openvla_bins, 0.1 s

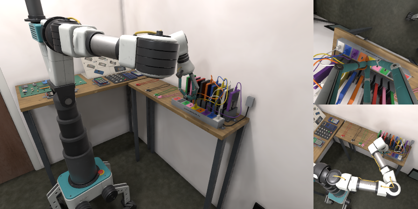R 189 -37 908, 34 81 48, -50 -28 82, 0, tips 0 -3 200, 8 6 199, 0 5 200. Base. Camera 1358, 0 -88 -47

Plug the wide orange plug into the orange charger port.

131 129 129 135 145 138 47 128 128 128 128 128 128 128 128 128 128 128 128
